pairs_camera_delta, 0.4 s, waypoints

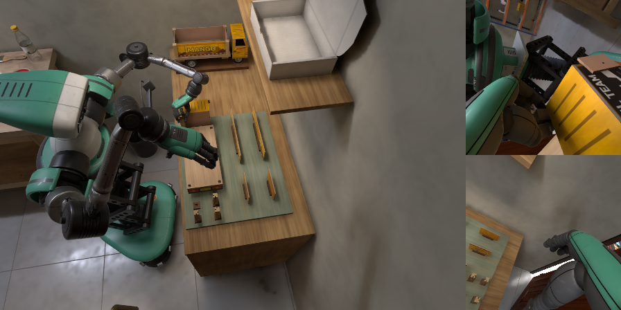R -111 1 746, -2 50 87, 100 2 2, 96, tips 15 -12 123, 21 106 124, 4 106 125, -13 107 122, -28 104 102. L -241 -167 1333, 2 87 50, 99 -8 9, 6, tips 15 -33 124, 15 -63 125, 6 -45 63, -10 -42 56, -22 -42 51. Base. Camera 1275, 2 -50 -87

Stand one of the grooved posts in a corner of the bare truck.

R: position x=+0 y=+0 z=+0 rotation rx=-0.1 ry=+0.1 rz=+0.0 | L: position x=+0 y=+4 z=+7 rotation rx=+0.0 ry=+0.1 rz=-0.1 grip=-6 thumb thumb_x=+1 thumb_y=-11 thumb_z=-3 index index_x=+2 index_y=+12 index_z=-4 middle middle_x=+0 middle_y=+0 middle_z=+1 ring ring_x=+0 ring_y=-1 ring_z=+0 little little_x=+0 little_y=+0 little_z=+1
